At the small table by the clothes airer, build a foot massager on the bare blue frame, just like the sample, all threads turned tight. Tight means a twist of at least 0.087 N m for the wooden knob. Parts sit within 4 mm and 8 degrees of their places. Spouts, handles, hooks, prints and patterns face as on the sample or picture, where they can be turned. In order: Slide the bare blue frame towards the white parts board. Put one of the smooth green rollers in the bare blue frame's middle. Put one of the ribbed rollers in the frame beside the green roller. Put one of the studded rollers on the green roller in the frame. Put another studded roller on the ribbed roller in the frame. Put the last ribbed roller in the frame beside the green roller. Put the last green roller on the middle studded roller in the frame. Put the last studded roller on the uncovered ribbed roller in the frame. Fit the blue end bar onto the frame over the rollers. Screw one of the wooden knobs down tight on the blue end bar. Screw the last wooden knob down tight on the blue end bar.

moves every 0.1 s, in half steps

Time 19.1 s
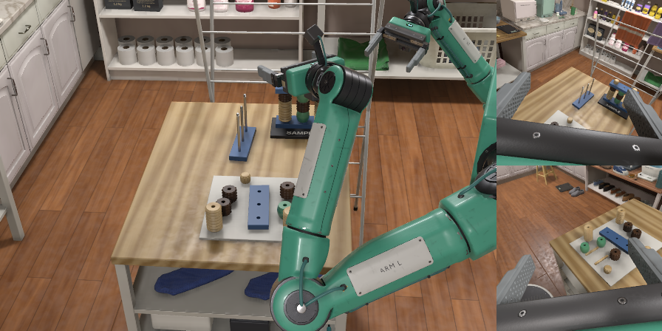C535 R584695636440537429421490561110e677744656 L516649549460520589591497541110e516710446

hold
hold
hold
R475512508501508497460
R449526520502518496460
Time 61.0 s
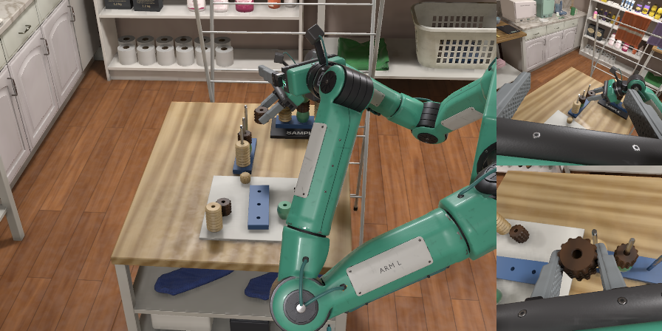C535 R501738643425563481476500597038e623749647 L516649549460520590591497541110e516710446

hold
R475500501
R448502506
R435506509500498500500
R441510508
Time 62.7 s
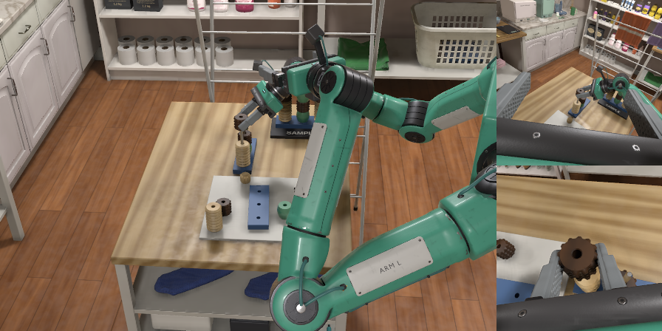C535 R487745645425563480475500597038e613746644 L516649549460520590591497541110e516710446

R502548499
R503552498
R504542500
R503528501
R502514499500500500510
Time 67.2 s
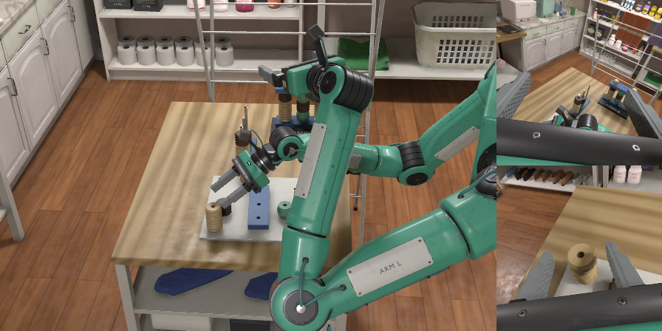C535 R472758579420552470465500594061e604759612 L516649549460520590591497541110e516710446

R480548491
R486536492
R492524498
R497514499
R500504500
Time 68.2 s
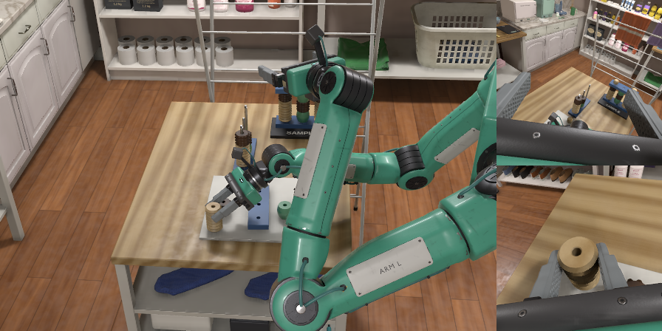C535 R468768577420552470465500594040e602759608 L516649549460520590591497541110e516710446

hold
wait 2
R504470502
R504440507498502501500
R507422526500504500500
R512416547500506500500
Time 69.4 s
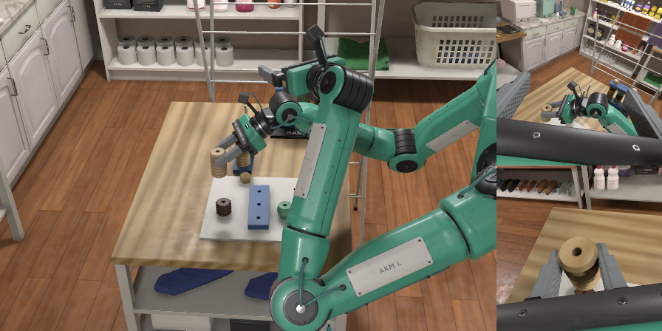C535 R472737598417552479475500597039e600752620 L516649549460520590591497541110e516710446

R520438582500512500500e499482536
R520450591501514502500e503482540
R522462597501514502500e510486539
R526476599500514500500
R527486601500516500500
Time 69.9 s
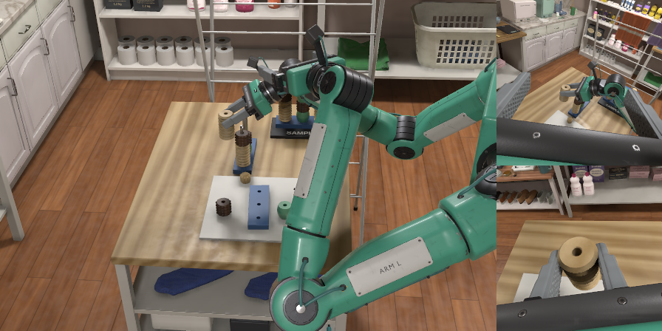C535 R477725620415551488486500599039e602749630 L516649549460520590591497541110e516710446

R525496602500516500500
R524504600500514500500
R523512591500514500500e524498523
R521514581500514500500e521502515
R516514561500510500500e515500512
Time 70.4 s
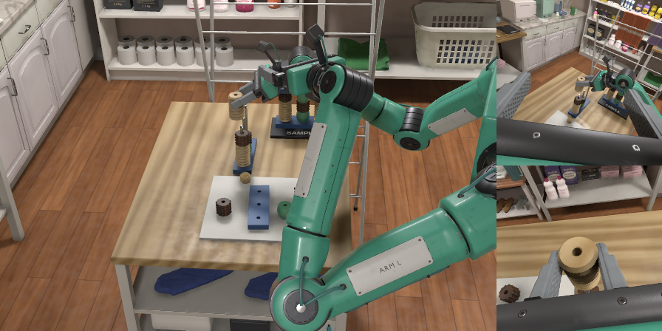C535 R484727648414551501501501600039e609748639 L516649549460520590591497541110e516710446

R510508539503506501500e508500509
R506502517
R503498505500502500500
hold
hold
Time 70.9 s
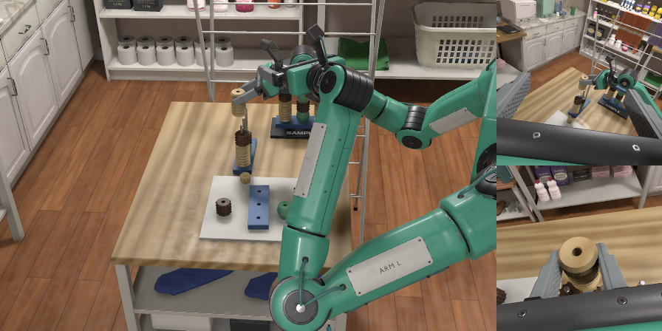C535 R485728654414551504505500600039e611748640 L516649549460520590591497541110e516710446

R503498498
hold
R505498511
R509500534
R516500556
R520502570500498500500
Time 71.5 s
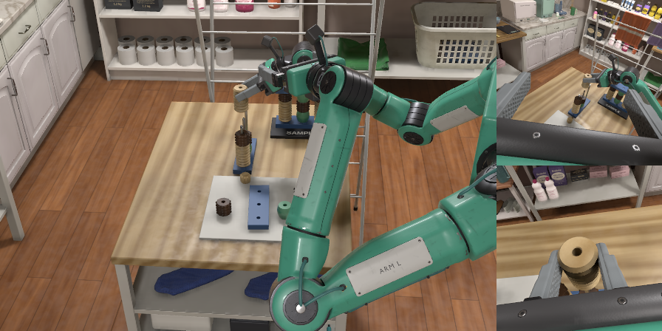C535 R487729663414552504504500600039e613747643 L516649549460520590591497541110e516710446

R518504568
R516508556
R512512535
R507516515e501504494
R503516501
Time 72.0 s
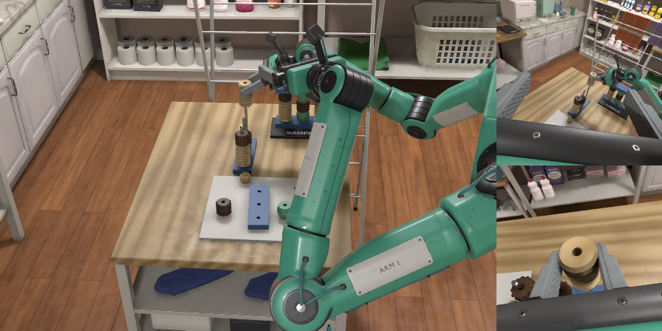C535 R489733673414551503503500600039e617745647 L516649549460520590591497541110e516710446

R502514496
R502508496
R502502499
hold
hold
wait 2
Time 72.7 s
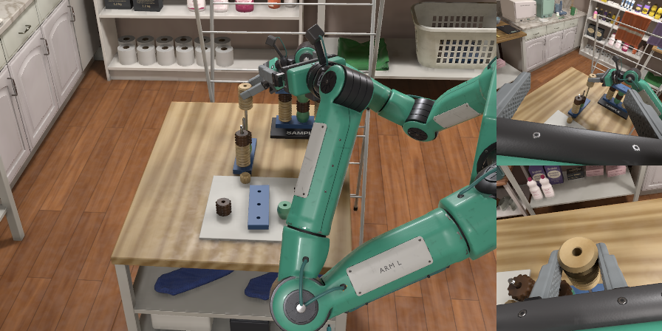C535 R489735673414552503504500600039e617746647 L516649549460520590591497541110e516710446

hold
R502498496
hold
hold
R501520497
R501546497
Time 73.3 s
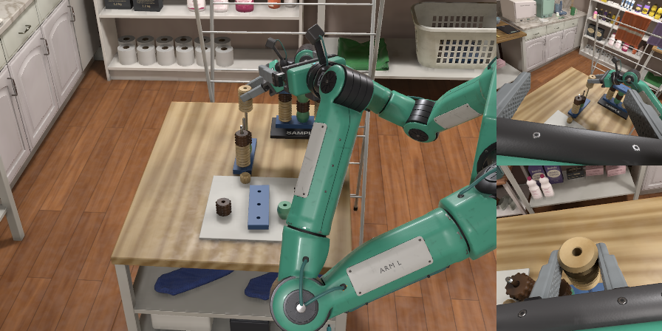C535 R489738673414552503504500600039e618747646 L516649549460520590591497541110e516710446

R502566496
R503576498
R503580498
R502578499
R502564499e502516480
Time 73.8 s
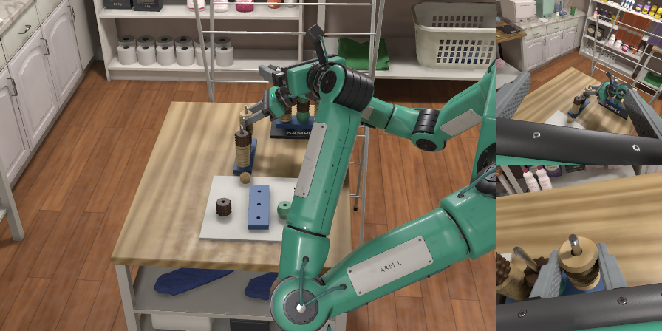C535 R489759673414551503504500600039e622752642 L516649549460520590591497541110e516710446

R503550498
R503534498
R502520499500500500510
R502508499500500500504
hold
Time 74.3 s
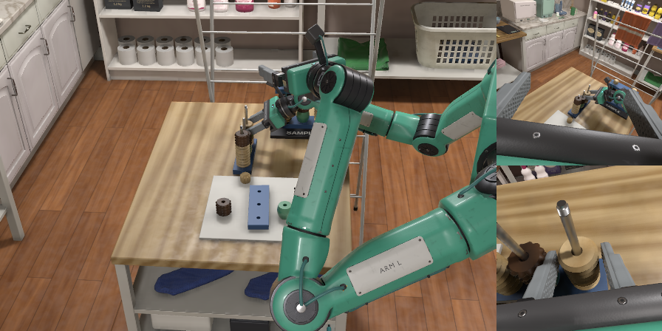C535 R489766673414551503504500600043e623754640 L516649549460520590591497541110e516710446

hold
hold
hold
R518478498
R535458492
R547452474500496500500
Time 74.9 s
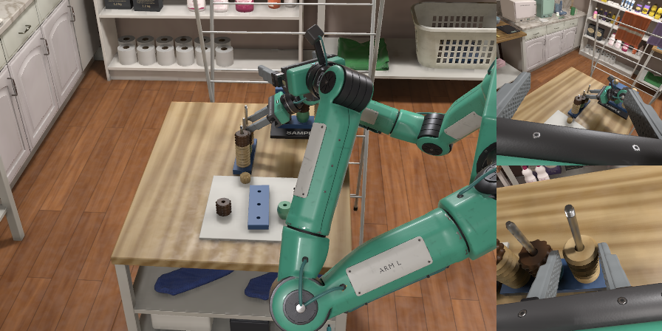C535 R494761672414552503503500600044e626755641 L516649549460520590591497541110e516710446

R550460451499492498518
R539478427499490498500
R531494408501486497500e527522479
R527504399501484497500
R527502399499484498500
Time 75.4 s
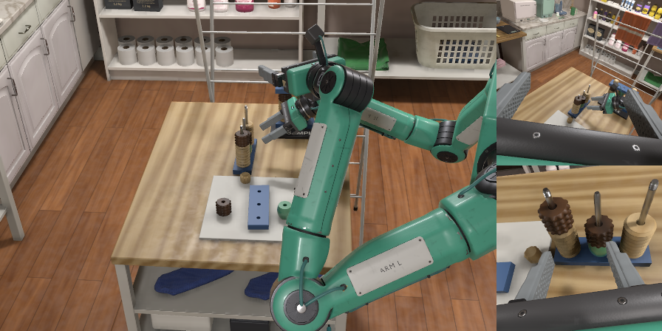C535 R504758649416553493492500600061e636759638 L516649549460520590591497541110e516710446

R530502400499484498500
R530502400501484497500
R528504401501484497500
R528502401499484498500
R531502401499486498500
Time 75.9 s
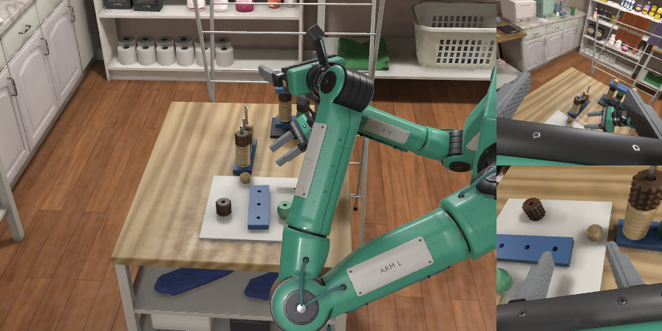C535 R512759622419555481478500597061e642764633 L516649549460520590591497541110e516710446

R530502400501486497500e509518469
R529502402501484497500e505516469
R529502405501484497500
R526504409499486498500
R524502420500488500500
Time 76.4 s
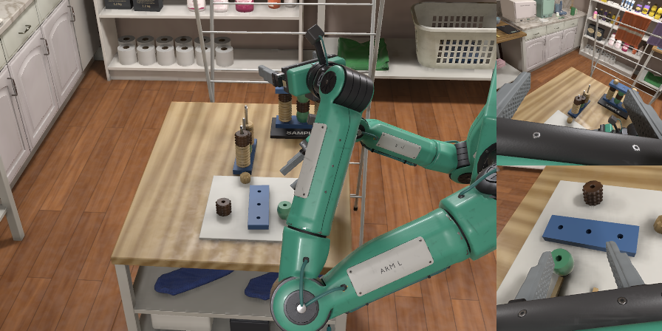C535 R519760597423557471465500594061e644768625 L516649549460520590591497541110e516710446

R520500441502490499500
R514500461
R507500481500496500500
hold
hold
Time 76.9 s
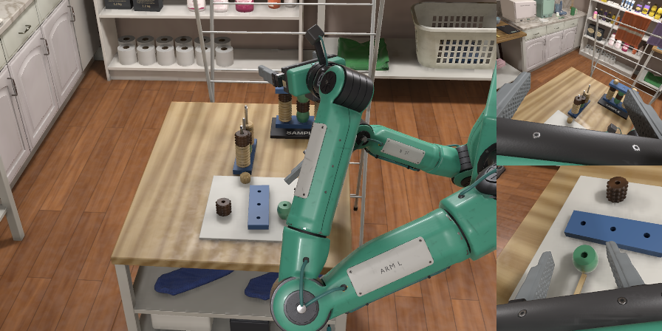C535 R521760589424557468461500592061e645769622 L516649549460520590591497541110e516710446

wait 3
R501498502
hold
hold
R503498501
hold
hold
R493520497
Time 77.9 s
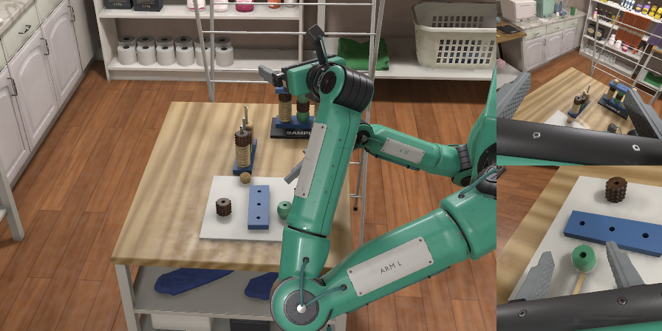C535 R521760590424557468461500592061e645769622 L516649549460520590591497541110e516710446

R487540494
R481550493
R480552491
R483548492
R487538494
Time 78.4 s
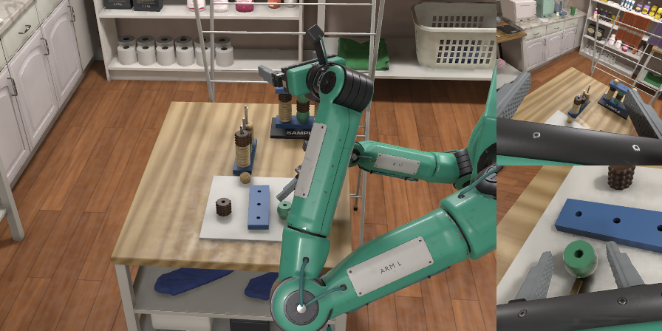C535 R515774588424557468461500592061e645771619 L516649549460520590591497541110e516710446

R492526495
R496514498
R499506498
R502500499
hold
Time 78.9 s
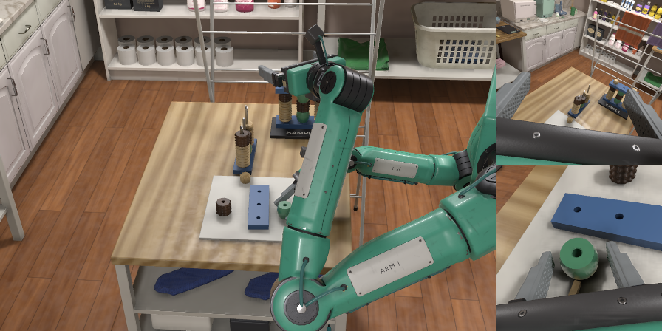C535 R514777587424557468461500592061e644771618 L516649549460520590591497541110e516710446

R503498501500502500467
hold
hold
hold
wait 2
R501468502
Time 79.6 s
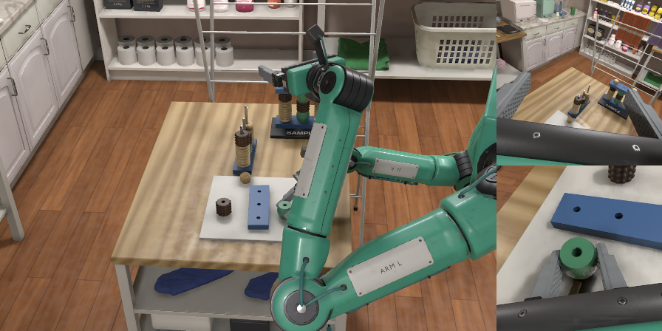C535 R514777587424557469462500592039e645771617 L516649549460520590591497541110e516710446

R499440510
R493430539500506500500
R486432569500512500500
R483440588500514500500e474484530
R483450595498516501500
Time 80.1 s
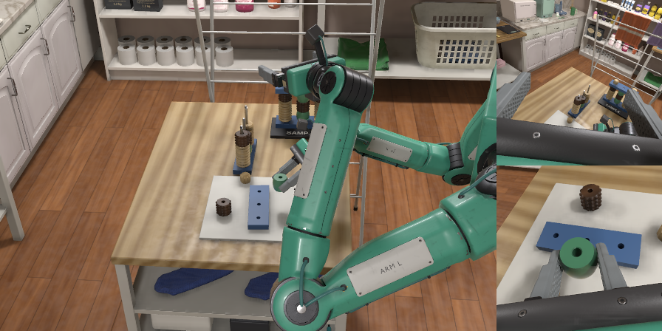C535 R511761600422558474469500595039e638768624 L516649549460520590591497541110e516710446

R482454598500516500500
R482454598500516500500
R482452598500516500500
R481452596501516502500
R481452596501516502500e470476528
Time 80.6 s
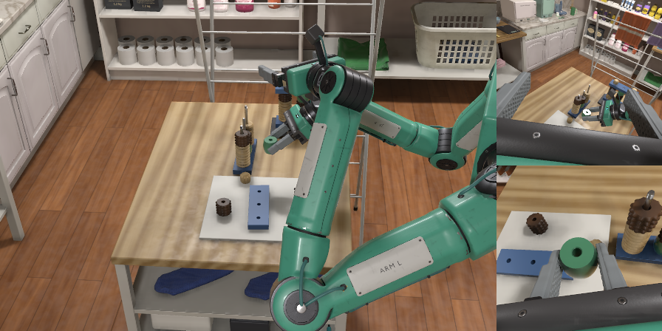C535 R506749627419557486483500599039e632761634 L516649549460520590591497541110e516710446

R483454595500518500500
R484456589500516500500
R488460580500514500500
R492470559501510502500
R495480538501506502500
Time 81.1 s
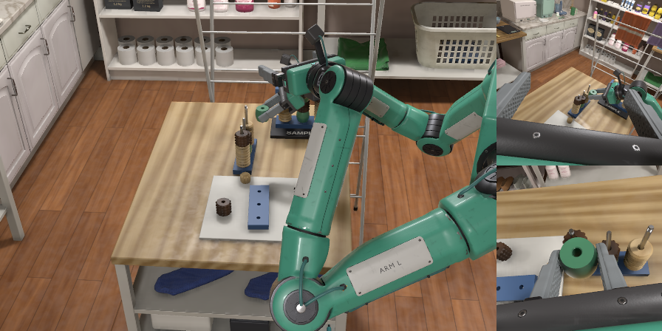C535 R501739650418557496496501600039e626755641 L516649549460520590591497541110e516710446

R499488517
R500494504500502500500
hold
hold
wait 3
R502498496
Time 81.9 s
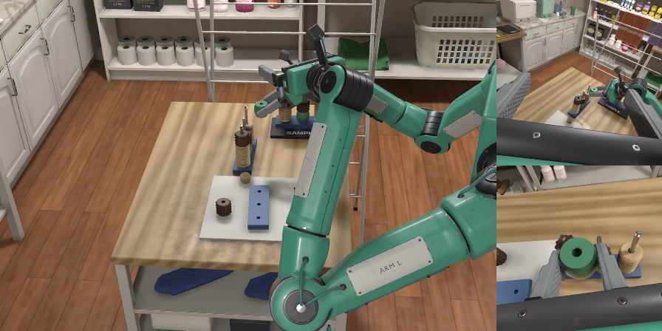C535 R501738652418557498498501600039e625754642 L516649549460520590591497541110e516710446

hold
hold
hold
R481498511
R461500524
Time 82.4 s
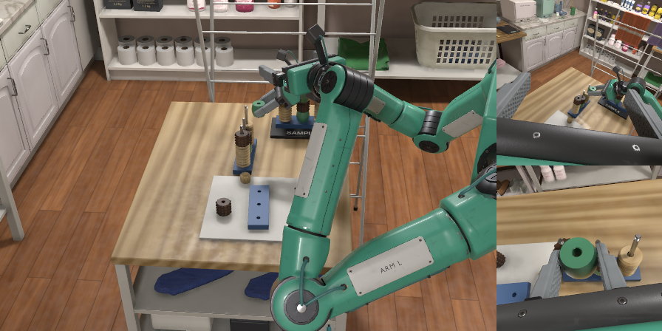C535 R498738654418557498498501600039e624753642 L516649549460520590591498541110e516710446

R449502529502500499500e452478499
R449504529e453478496
R465512519e469488495
R486522508501500502500
R499524503
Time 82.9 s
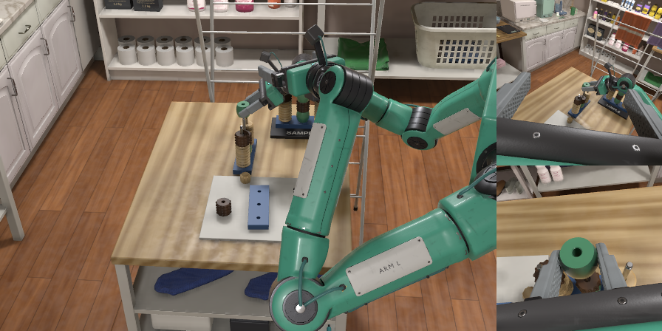C535 R488742659418558498498500600039e615750641 L516649549460520590591497541110e516710446

R503520501
R502514499
R502508499
R503504498
hold
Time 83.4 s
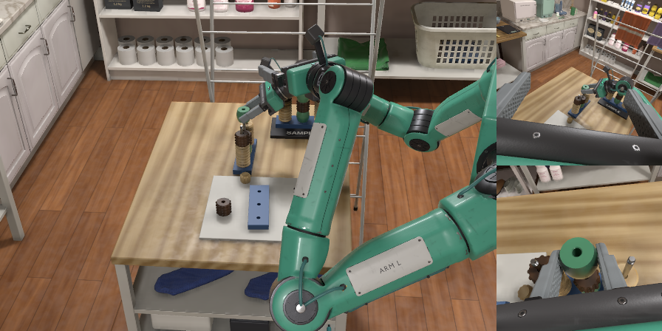C535 R488746659418557498498500600039e617751641 L516649549460520590591497541110e516710446

hold
hold
R502516499
R502536499
R502544499
R502538499
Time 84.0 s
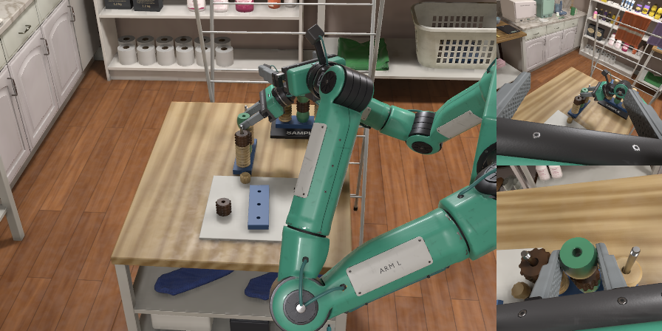C535 R488753659418558498498500600039e618753639 L516649549460520590591497541110e516710446

R503528498
R503518498500500500510
R502506499500500500504
R502500499
hold
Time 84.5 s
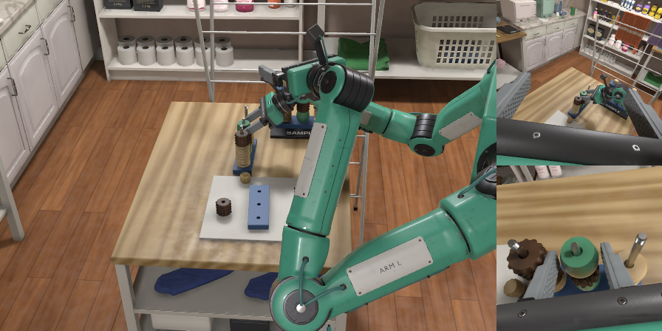C535 R488757659418557498498500600049e619754639 L516649549460520590591497541110e516710446

hold
hold
hold
R519476500
R537454496e514500508
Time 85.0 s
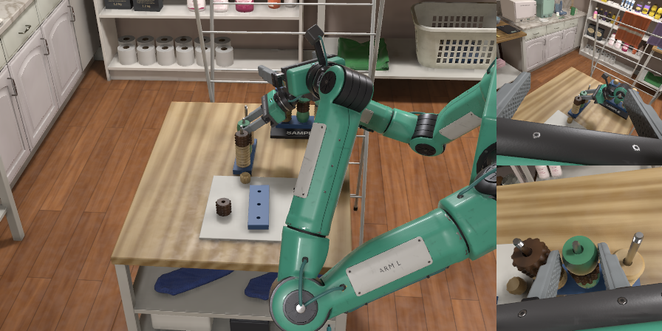C535 R490754659418558498498500600043e620754639 L516649549460520590591497541110e516710446

R546444476500496500500e521504504
R547448450500494500519e522508501
R540462424500492500500e519514493
R531474406500490500500e511518484
R521484396500488500500e503518475
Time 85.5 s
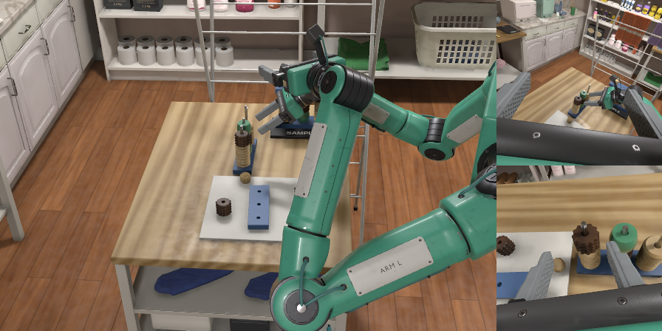C535 R501744641418557493491499600062e627757638 L516649549460520590591497541110e516710446

R512488394500488500500
R499496395500488500500
R484502397500488500500
R467510403500488500500
R455518408500488500500e453506454
